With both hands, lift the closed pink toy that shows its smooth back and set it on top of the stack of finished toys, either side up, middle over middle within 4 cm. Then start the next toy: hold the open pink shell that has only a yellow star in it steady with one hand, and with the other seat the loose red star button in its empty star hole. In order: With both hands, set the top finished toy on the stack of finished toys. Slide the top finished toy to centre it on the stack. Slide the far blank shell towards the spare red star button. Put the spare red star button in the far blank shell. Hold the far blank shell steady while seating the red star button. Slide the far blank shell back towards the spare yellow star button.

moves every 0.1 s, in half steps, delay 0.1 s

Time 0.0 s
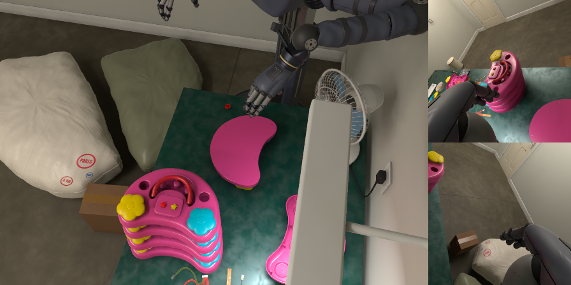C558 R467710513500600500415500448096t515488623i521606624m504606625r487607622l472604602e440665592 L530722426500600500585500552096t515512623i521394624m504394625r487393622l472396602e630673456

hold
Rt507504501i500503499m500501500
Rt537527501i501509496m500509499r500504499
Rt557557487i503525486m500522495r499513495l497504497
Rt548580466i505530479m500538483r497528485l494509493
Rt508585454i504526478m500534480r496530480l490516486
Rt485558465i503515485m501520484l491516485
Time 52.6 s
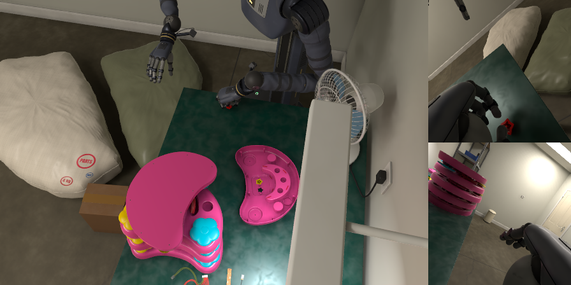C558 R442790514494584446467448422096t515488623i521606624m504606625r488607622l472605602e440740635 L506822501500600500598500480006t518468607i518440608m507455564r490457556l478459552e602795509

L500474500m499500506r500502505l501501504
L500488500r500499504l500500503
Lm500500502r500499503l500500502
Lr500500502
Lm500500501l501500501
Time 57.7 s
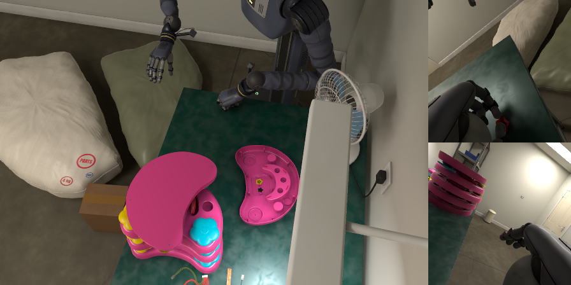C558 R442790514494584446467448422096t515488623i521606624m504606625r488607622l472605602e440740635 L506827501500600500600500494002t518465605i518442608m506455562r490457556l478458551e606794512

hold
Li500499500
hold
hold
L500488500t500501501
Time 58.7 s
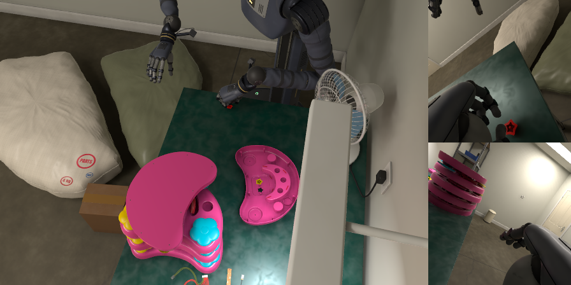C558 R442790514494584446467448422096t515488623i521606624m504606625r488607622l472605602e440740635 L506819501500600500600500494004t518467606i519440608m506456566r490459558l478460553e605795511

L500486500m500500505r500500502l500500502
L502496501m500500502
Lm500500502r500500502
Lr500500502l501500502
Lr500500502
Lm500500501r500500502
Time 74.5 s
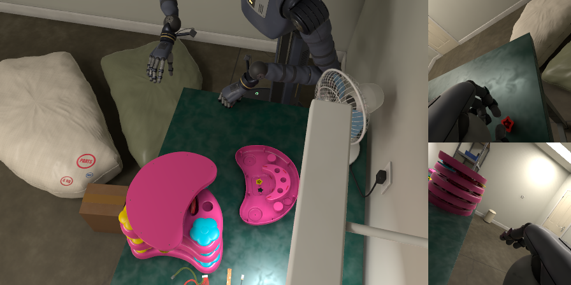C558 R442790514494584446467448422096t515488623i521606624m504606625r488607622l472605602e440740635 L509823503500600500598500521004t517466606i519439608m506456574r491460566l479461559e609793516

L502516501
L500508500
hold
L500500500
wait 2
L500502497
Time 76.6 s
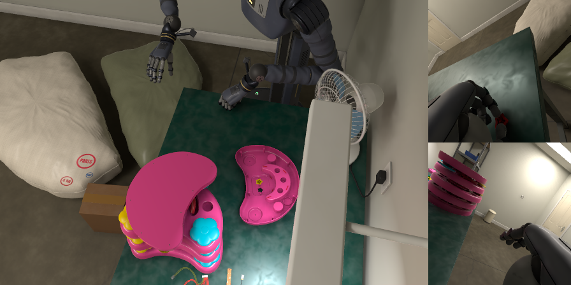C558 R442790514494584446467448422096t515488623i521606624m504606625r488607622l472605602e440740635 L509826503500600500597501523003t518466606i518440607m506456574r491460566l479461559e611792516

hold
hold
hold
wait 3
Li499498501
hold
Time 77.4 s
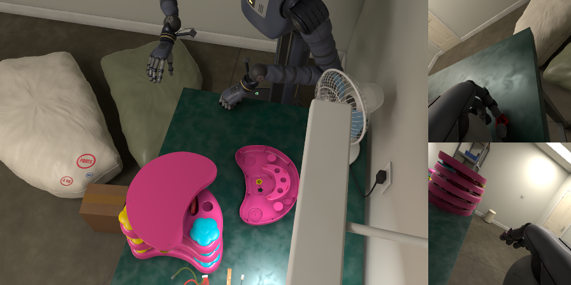C558 R442790514494584446467448422096t515488623i521606624m504606625r488607622l472605602e440740635 L508826503499600500597501523003t518466606i518440608m506456574r491460566l479461559e611792516

hold
hold
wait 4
Lt499496500i500505500
hold
Li501505500
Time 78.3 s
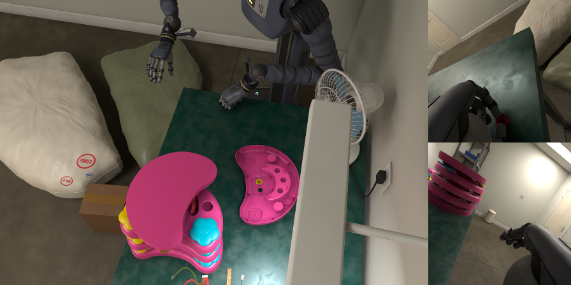C558 R442790514494584446467448422096t515488623i521606624m504606625r488607622l472605602e440740635 L509826503499600500597501523000t517464606i518442608m506456574r491460566l479461559e611792516

Lt500498500i500504500
Li500504500
Lt500498500
L500502500t500497501i500500501
Lt500499499i500501500
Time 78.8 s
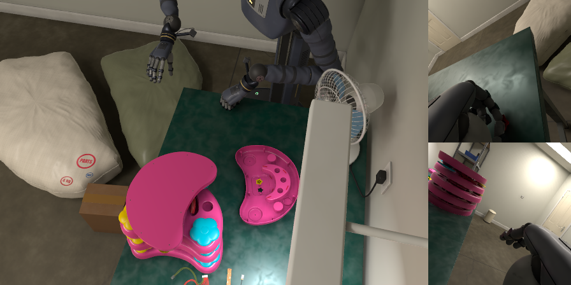C558 R442790514494584446467448422096t515488623i521606624m504606625r488607622l472605602e440740635 L509826503500600500597501523000t517462606i519447607m507456574r491460566l479461559e611792516

Lt501497497i501503498m500500497r499500498l500499498
Lt501496497i501505497r500500497l501500497
Lt501495497m500500497r500500497l501500497
Li501505498m500500497r500500497l501500497
Lm500500497r500500497
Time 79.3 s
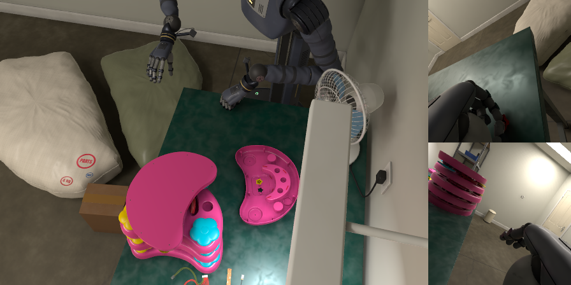C558 R442790514494584446467448422096t515488623i521606624m504606625r488607622l472605602e440740635 L509826503500600500597500523000t517461606i519448607m507456571r490460563l479461556e611792516

Lm500500497r500500497l500500498
hold
Lm500500497r500500497l500500498
hold
Li500505497m500500497r500499498l500499498
hold
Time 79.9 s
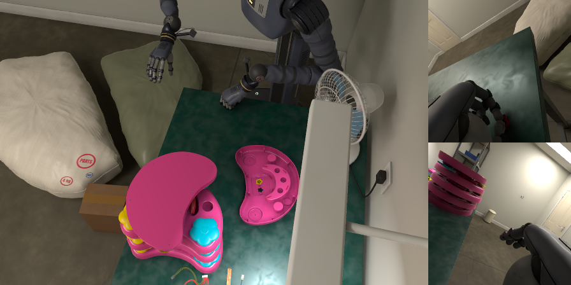C558 R442790514494584446467448422096t515488623i521606624m504606625r488607622l472605602e440740635 L509826503499600500597501523000t518462606i520448607m507456565r491460558l479460553e611792516

hold
L500500500t501494497m500499498r499499499l500499499
L500496500
L500488500t501495498i501504498r499499499l500499499
L500480500t501497499i501503499m500500501r500498499
L500472500t501498499i501502499m500500502r500499501l500500501
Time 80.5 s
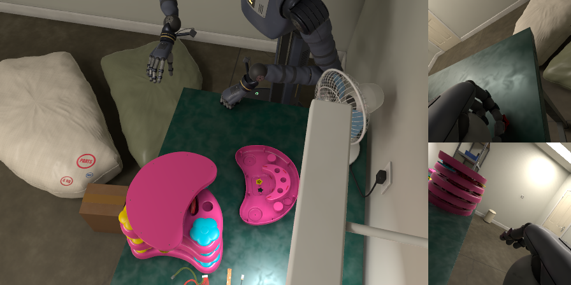C558 R442790514494584446467448422096t515488623i521606624m504606625r488607622l472605602e440740635 L509825503500600500597500523000t517461606i519448607m507455562r490459556l478459551e610792516

L500468500i500502499m500500503r500500502l501501502
L500478500i500503499l501501502
Lt500497499m500501502r500500502l501501502
hold
L500500500
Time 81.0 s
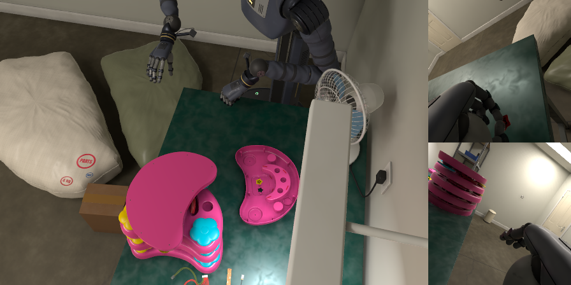C558 R442790514494584446467448422096t515488623i521606624m504606625r488607622l472605602e440740635 L509820503500600500597500523000t518462606i519448608m507456566r490458559l479459553e609793515

hold
hold
hold
hold
hold
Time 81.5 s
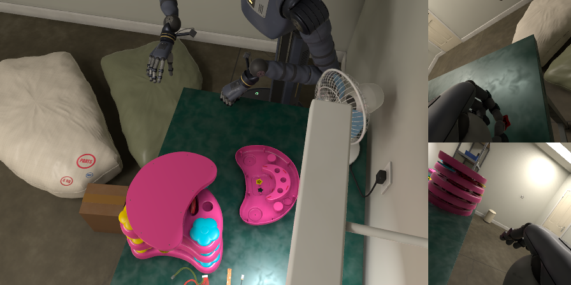C558 R442790514494584446467448422096t515488623i521606624m504606625r488607622l472605602e440740635 L509820503500600500597500523000t517461606i519448608m507456566r490458559l479460554e609793515

hold
hold
hold
Lm500500501
hold
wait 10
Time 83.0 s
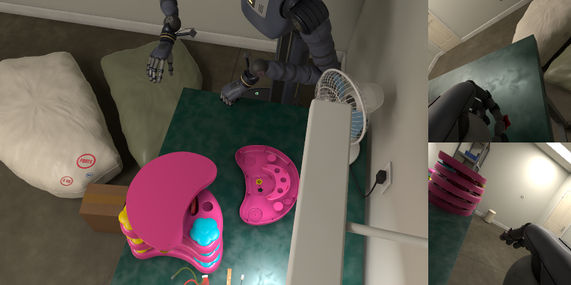C558 R442790514494584446467448422096t515488623i521606624m504606625r488607622l472605602e440740635 L509820503500600500597500523000t517461606i519448608m507456567r490458559l479460554e609793515

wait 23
R505502494500496497500t500508502i500497501m500497500r500497500l500498501 L495496496499498502500
R513504485499492494500t500517502i500489501m500488500r500489500l500491505 L491494491496496505500
R525508469499490494500t500516501i500489501m500488500r500489500 L486496478494490508500
R537512455500490493500t500511500i500489500m500488500r500489500l500493503 L484498461493484510500e498500489
R552518446500488490500t500510500i500489500m500488500r500489500l501490503 L482498443493478510500e492504474
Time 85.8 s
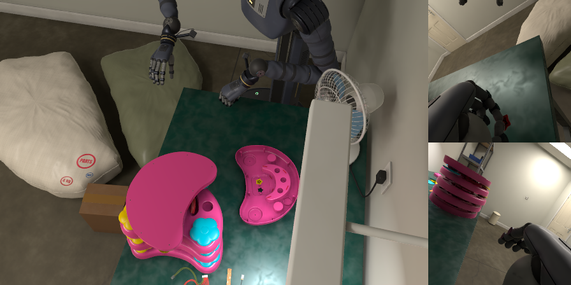C558 R445791511499584446469448420078t515503625i521595626m504596625r488597622l472598606e439741632 L507819501496600497596504526000t517461606i519448608m507456567r490458559l479460554e608793516

R559522439499488487500t500513500i500489500m500488500r500489500 L481496427491472509500e481508486
R562524439499488484500t500512500i500489500m500488500r500489500l500487501 L485492418492466504500e469512495
R562522441499488484500t500510500i500489500m500488500r500488500l500486501 L491488414492464501500e467510474
R562520446499488484500t500503500i500489500m500489500r500488500l500488500 L496488413494462498500e465510470
R560520445499488484500t500507498i500495499m500498499r500493500l500495500 L503488411495462496500e459512482
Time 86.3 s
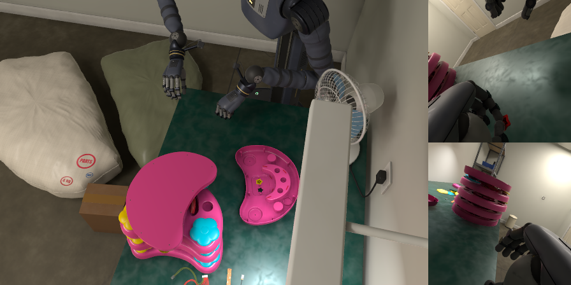C558 R461797495516583446472451417043t515519625i521578626m504577625r488579622l473579609e439747615 L502817481493599489585512551000t517461606i519448608m507456567r490458559l479460554e603796511

R559518446499488484500t500501500i500496500m500497500 L507486411496462495500e456512483
R559516449499488484500t500507498i500494499m500497499r500499500l500499500 L510486411496464495500e460508471
R558514451499488484500t502520494i500487497m500492498 L515486412498464496500t501496498i501503498m500500499e459506468
R558514451498488486500t500504500i500497500m500499500 L520486411499462494500t501497499e458506472
R561512450498488489500t499492502i500505501m500502501 L523486410501462496500
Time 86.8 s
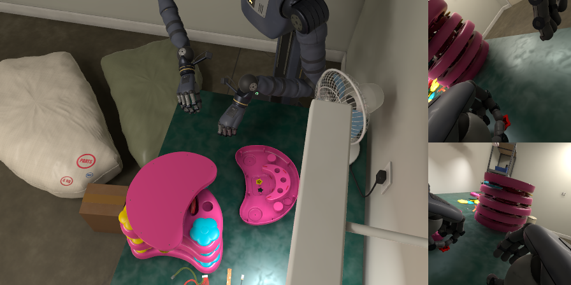C558 R478802481534579448475455414021t516531622i521565624m504568624r488572622l473573609e442754599 L505814456501599485563511577000t517461606i520448608m507456567r490458559l479460554e592798504

R561510450500488490500 L527488411501464496500i500503498
R561510450500488490500 L532490412501464496500
R562510449499488492500 L535490414502464497500r500500499
R565508448499488494500 L539492415502464497500t500496498l500499499
R565506448500488497500 L543494417502466497500i500504498m500499499
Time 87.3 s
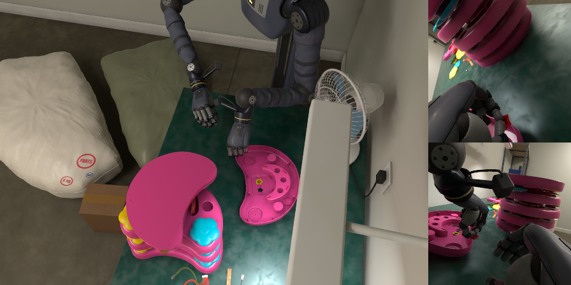C558 R495805467547574453481456412032t515524624i521570625m504570625r488571622l473573609e449758582 L513811432510599489533507594000t518461607i519448608m507456566r490458559l479460554e581798496

R563504447499490502500 L547496418504466498500r500500499e483490458
R563504447498490503500 L550498420504468501500t501496498i501504498m500499498r500499498l500500499
R565504448498492503500 L553504427503470502500t501497498i501503498m500500499r500500499
R562506451498492506500 L553508434503472502500m500500501l500500501
R552508459499494509500 L546512450503478502500r500501501
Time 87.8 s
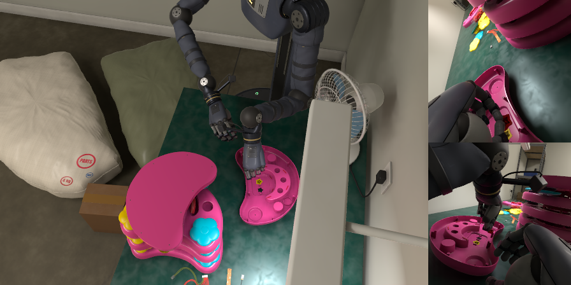C558 R513806452552574457490455411032t515523624i521570625m504570625r488571622l473573609e460759565 L526810411512599497503503600000t518461607i519449608m507455564r490458557l478459552e576796486

R539508467500496507500 L537512463502484504500
R524510480499498504500 L524514478
R511510491 L513512489499496502500
R504506498499500502500 L505508496
hold
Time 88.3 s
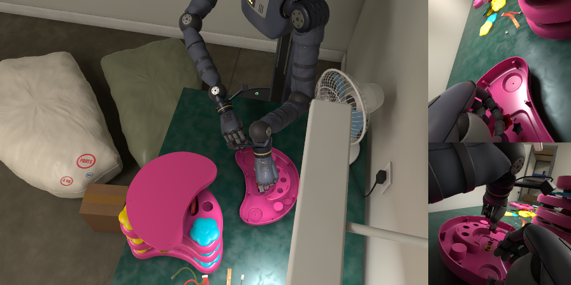C558 R522809445550576458496454411032t515523624i521570625m504570625r488571622l473573609e469759556 L535814401510600500490501599000t518461606i520449608m507455566r490459558l478459553e576795483

R500500500
Lm500501501r500500501
Ll501501500
R502504501 L499502502
R502510501500502500500 L500506503
R502516501 L502510501500502500500
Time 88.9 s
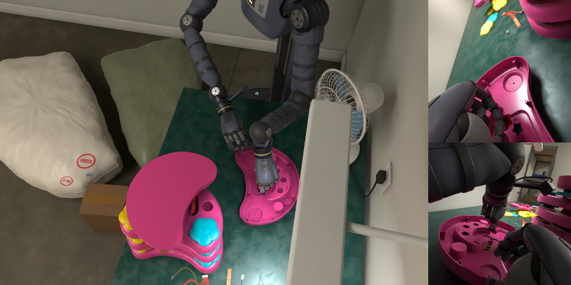C558 R522810445549576458496454411032t515523624i521570625m504570625r488571622l473573609e470760556 L535814401510600500489501599000t518461606i520449608m507456567r490459559l479460554e577795484

R502518501500502500500 L503512502
R503522502500502500500 L503516502500502500500
R503522502500502500500 L503518502500502500500
R502520501500502500500 L502516501
R500516500 L502514501499502502500
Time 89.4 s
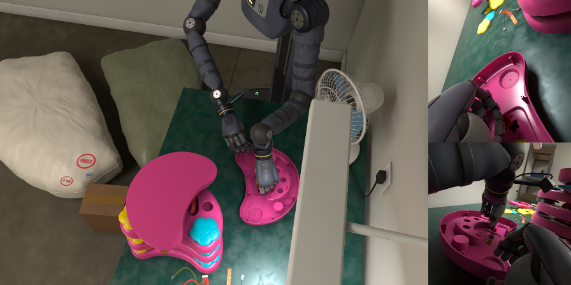C558 R523815445549576457494454411032t515523624i521570625m504570625r488571622l473573609e473764557 L536818402510600500491501600000t518461606i520449608m507456567r490459559l479460554e578795485

R502512501 L502510501
R502512501 L500508500
Rr499498499l499498500
hold
R503508500
